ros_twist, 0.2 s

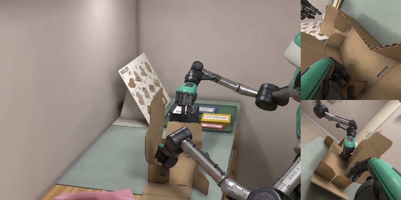R 558 -220 141, 7 36 -93, 3 93 37, 46, tips 15 13 124, 24 74 125, 6 74 125, -10 40 66, -21 39 60. L 577 113 34, 43 3 -90, -8 100 0, 0, tips 17 -36 105, 19 -50 107, 6 -45 62, -10 -43 56, -22 -42 51. Base. Camera 241 1416 736, 26 -91 -31, -96 -27 -1

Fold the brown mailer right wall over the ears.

right_twist: {linear: {x: 0.001, y: -0.006, z: -0.005}, angular: {x: 0.02, y: -0.03, z: 0.00}}
right_gripper: {position: 0.045}
right_thumb: {thumb_x: -0.003, thumb_y: -0.022, thumb_z: 0.005}
right_index: {index_x: 0.003, index_y: 0.033, index_z: 0.005}
right_middle: {middle_x: 0.000, middle_y: 0.030, middle_z: 0.009}
right_ring: {ring_x: 0.000, ring_y: 0.000, ring_z: 0.000}
right_little: {little_x: 0.005, little_y: 0.000, little_z: 0.005}
left_twist: {linear: {x: 0.000, y: 0.000, z: 0.000}, angular: {x: 0.00, y: 0.00, z: 0.00}}
left_gripper: {position: 0.000}
left_thumb: {thumb_x: 0.000, thumb_y: 0.000, thumb_z: 0.000}
left_index: {index_x: 0.000, index_y: 0.000, index_z: 0.000}
left_middle: {middle_x: 0.000, middle_y: 0.000, middle_z: 0.000}
left_ring: {ring_x: 0.000, ring_y: 0.000, ring_z: 0.000}
left_little: {little_x: 0.000, little_y: 0.000, little_z: 0.000}
cmd_vel: {linear: {x: 0.000, y: 0.000}, angular: {z: 0.00}}
